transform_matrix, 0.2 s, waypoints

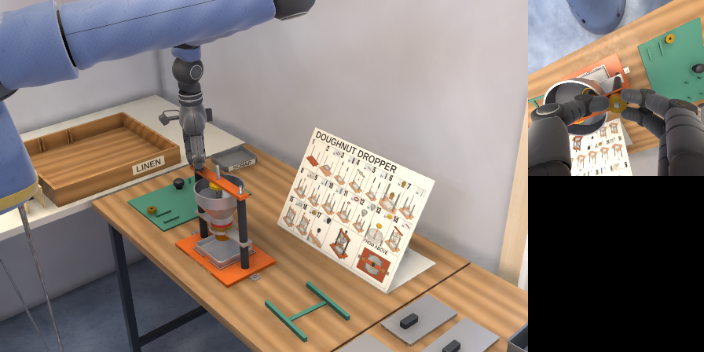R 611 -96 240, 0 -2 -100, 52 86 -2, 16, tips 0 -21 158, 15 16 159, -15 18 160. Base. Camera -269 -1366 1036, 58 66 -48, 74 -67 -3
matrix: -0.856 0.517 -0.003 0.611 0.517 0.856 -0.018 -0.096 -0.007 -0.017 -1.000 0.240; gripper: 0.016; thumb: 0.000 -0.021 0.158; index: 0.015 0.016 0.159; middle: -0.015 0.018 0.160
base: 0.000 0.000 0.000

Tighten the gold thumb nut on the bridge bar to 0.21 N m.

matrix: -0.643 0.766 0.000 0.612 0.766 0.642 -0.018 -0.095 -0.014 -0.012 -1.000 0.241; gripper: 0.002; thumb: 0.000 -0.009 0.152; index: 0.015 0.008 0.156; middle: -0.015 0.008 0.155
